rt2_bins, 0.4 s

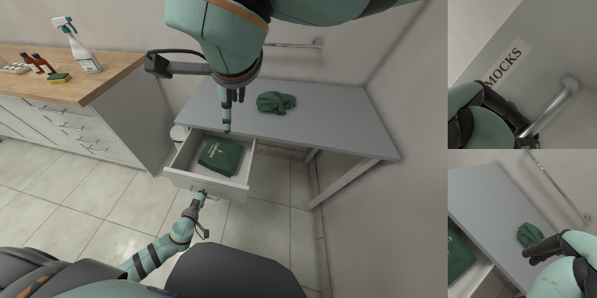R 399 72 526, 0 0 -100, 100 0 0, 81, tips 13 -10 103, 18 89 104, 3 90 105. L 371 191 61, 57 0 -82, -82 0 -57, 0, tips 12 -33 104, 17 -40 103, 5 -39 103. Base. Head 14 43. Camera 155 22 720, 59 18 -79, 24 -97 -4

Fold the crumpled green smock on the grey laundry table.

0 128 128 128 128 128 128 0 128 128 128 128 128 128 128 128 128 159 128 128 127 126 129 254 128 128 128 128 128 128 128 128 128 128 128 128 128 128
